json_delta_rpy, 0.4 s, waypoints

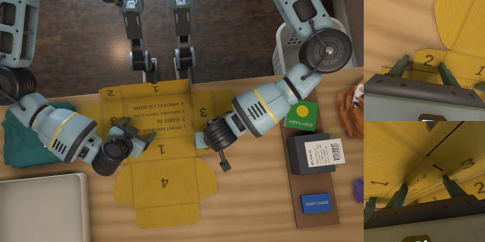R 453 -73 18, -48 32 -82, -56 -83 0, 89. L 518 154 14, 2 -3 -100, 2 -100 3, 76. Base. Camera 578 54 942, -15 1 -99, 8 100 0

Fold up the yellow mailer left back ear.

{"right": {"position": {"x": -4.6, "y": 0.6, "z": -11.8}, "rotation": {"roll": -1.3, "pitch": 0.8, "yaw": 0.2}}, "left": {"position": {"x": 0.5, "y": -7.0, "z": 2.1}, "rotation": {"roll": 0.1, "pitch": 0.0, "yaw": 0.1}}, "base": {"forward": -0.3, "left": 0.4, "turn_left": 0.0}}
